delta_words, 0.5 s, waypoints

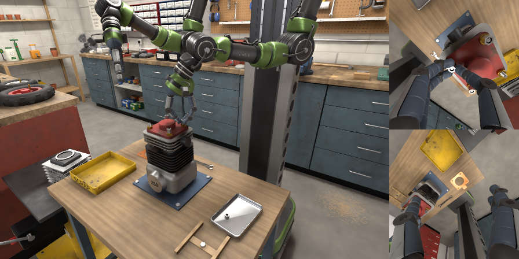R -282 164 833, 0 100 0, -28 0 96, 126, tips 0 -75 146, 12 74 147, -12 74 147. L -53 294 686, 0 100 0, -98 0 -18, 1, tips 0 9 144, 12 -8 145, -12 -9 146. Base. Camera 549, -2 44 90, 100 4 0

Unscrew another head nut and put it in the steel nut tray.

R right 1 tipaway 0i500500500m500500500 L away 3 tipnear 3 cw 24 open 13t500508500i500493500m500493500 B500500500
